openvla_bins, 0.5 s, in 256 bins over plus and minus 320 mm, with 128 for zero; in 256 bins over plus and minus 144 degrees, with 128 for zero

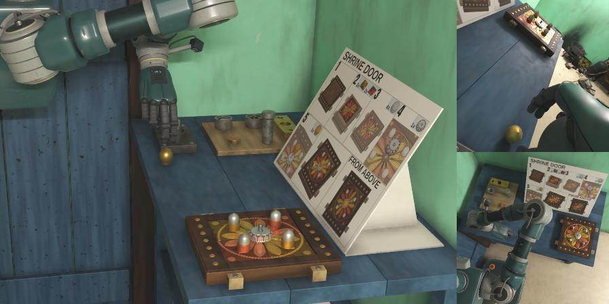R -137 -46 1666, -3 93 38, 25 37 -89, 49, tips 15 15 124, 23 79 125, 6 79 125, -10 41 66, -22 39 59. Base. Camera 653, 3 -93 -37

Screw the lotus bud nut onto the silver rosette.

127 145 134 128 128 128 106 128 129 128 128 127 128 128 127 128 128 128 128 128 128 128 128 128 128
